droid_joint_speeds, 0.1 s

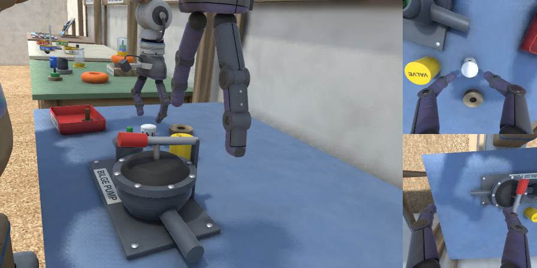R joints 150 28 -117 113 -73 46 80, 334 -227 221, 0 0 -100, 0 100 0, 126, tips 0 -74 146, 0 74 147. L joints 125 24 -119 105 -68 24 104, 396 216 81, 0 0 -100, -44 90 0, 53, tips 0 35 146, 0 -34 146. Torso joints 414. Base. Camera 210 -495 305, 40 85 -34, 91 -39 10

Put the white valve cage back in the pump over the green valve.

[0.00, 0.00, 0.00, -0.01, 0.00, 0.00, 0.00, 0.00, 0.000, 0.000, 0.000, 0.000, 0.000, 0.000, -0.20, 0.01, -0.04, 0.02, 0.09, -0.21, 0.03, 0.58, 0.000, 0.000, 0.000, 0.000, 0.000, 0.000, 0.000, 0.000, 0.000, 0.00]
